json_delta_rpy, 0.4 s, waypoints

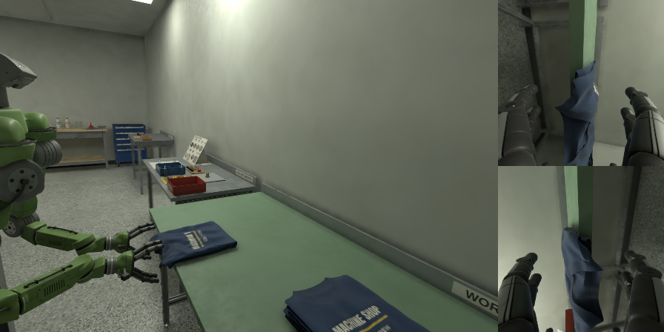R 451 -87 827, 98 0 -17, -17 0 -98, 126, tips 18 -74 147, 18 74 147, -18 74 147, -18 -74 146. L 452 95 827, 98 -1 -17, 17 0 98, 126, tips 18 75 146, 18 -73 146, -18 -74 146, -18 74 147. Base. Camera 301 -1071 1435, 48 85 -22, 87 -49 3

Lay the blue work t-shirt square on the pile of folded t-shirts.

{"right": {"position": {"x": 48.2, "y": -1.5, "z": -2.0}, "rotation": {"roll": -0.1, "pitch": 0.0, "yaw": -0.5}, "thumb": {"thumb_x": 0.0, "thumb_y": 0.6, "thumb_z": 0.0}, "index": {"index_x": 0.0, "index_y": -0.7, "index_z": 0.3}, "middle": {"middle_x": 0.0, "middle_y": -0.1, "middle_z": 0.1}, "ring": {"ring_x": 0.0, "ring_y": -0.1, "ring_z": 0.4}}, "left": {"position": {"x": 48.6, "y": 0.0, "z": 0.3}, "rotation": {"roll": 0.0, "pitch": -0.1, "yaw": 0.5}, "thumb": {"thumb_x": 0.0, "thumb_y": -0.1, "thumb_z": 0.0}, "index": {"index_x": 0.0, "index_y": -0.2, "index_z": 0.0}, "middle": {"middle_x": 0.0, "middle_y": -0.2, "middle_z": 0.0}, "ring": {"ring_x": 0.0, "ring_y": -0.6, "ring_z": -0.6}}, "base": {"forward": -0.1, "left": 0.0, "turn_left": 0.0}}
